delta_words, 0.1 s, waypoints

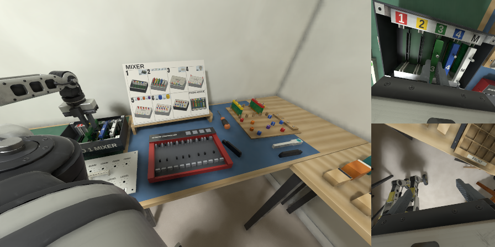R 475 210 -152, 0 100 0, 77 0 -64, 110. L -435 353 447, 0 100 0, 96 0 26, 14. Base. Head 40 37. Camera 457, 0 60 80, 100 0 0

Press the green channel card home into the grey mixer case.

R right 0 L right 1 down 30 near 1 close 14 B500500500 E498500
